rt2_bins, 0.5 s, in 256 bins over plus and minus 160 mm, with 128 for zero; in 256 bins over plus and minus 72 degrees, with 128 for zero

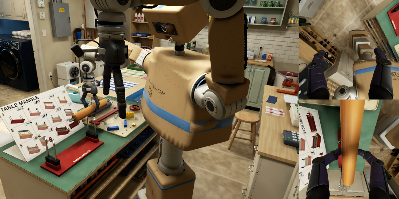R 305 -382 225, 0 -1 -100, -64 77 -1, 35, tips 0 -25 145, 0 27 146. L 340 231 521, 0 0 -100, 0 -100 0, 126, tips 0 75 146, 0 -74 147. Base. Camera 467 710 725, -39 -84 -38, -91 41 4

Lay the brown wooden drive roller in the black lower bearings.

0 128 128 128 128 128 128 213 128 128 128 128 128 128 128 128 128 128 128 128 0 128 128 128 128 128 128 155 143 123
